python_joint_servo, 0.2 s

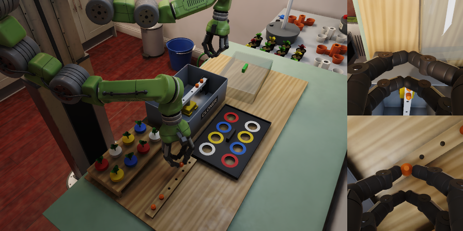R joints -22 0 48 53 131 111 -74, 565 -60 71, 24 -15 -96, -52 -85 0, 9, tips 18 -10 146, 18 15 146, -18 6 145, -18 -6 145. L joints 40 -13 82 40 125 154 -100, 415 423 161, 0 -21 -98, 100 1 0, 0, tips 18 9 142, 18 -3 143, -18 -7 142, -18 5 143. Torso joints 806. Base. Camera 857 -464 774, -43 56 -71, 82 58 -3
right.servo_j([-0.389, 0.000, 0.843, 0.923, 2.282, 1.937, -1.288])
right.gripper.move(0.009)
right.move_thumb(0.018, -0.010, 0.146)
right.move_index(0.018, 0.015, 0.146)
right.move_middle(-0.018, 0.006, 0.145)
right.move_ring(-0.018, -0.006, 0.145)
left.servo_j([0.693, -0.235, 1.423, 0.695, 2.190, 2.681, -1.754])
left.gripper.move(0.000)
left.move_thumb(0.018, 0.009, 0.142)
left.move_index(0.018, -0.003, 0.143)
left.move_middle(-0.018, -0.007, 0.142)
left.move_ring(-0.018, 0.005, 0.143)
torso.move(0.806)
base.move(0.000, 0.000, 0.000)

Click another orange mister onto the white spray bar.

right.servo_j([-0.397, -0.072, 0.843, 0.987, 2.325, 1.828, -1.375])
right.gripper.move(0.000)
right.move_thumb(0.018, 0.000, 0.142)
right.move_index(0.018, 0.000, 0.140)
right.move_middle(-0.018, -0.007, 0.140)
right.move_ring(-0.018, 0.006, 0.140)
left.servo_j([0.693, -0.235, 1.422, 0.696, 2.191, 2.680, -1.753])
left.gripper.move(0.004)
left.move_thumb(0.018, 0.013, 0.144)
left.move_index(0.018, -0.007, 0.146)
left.move_middle(-0.018, -0.009, 0.144)
left.move_ring(-0.018, 0.008, 0.144)
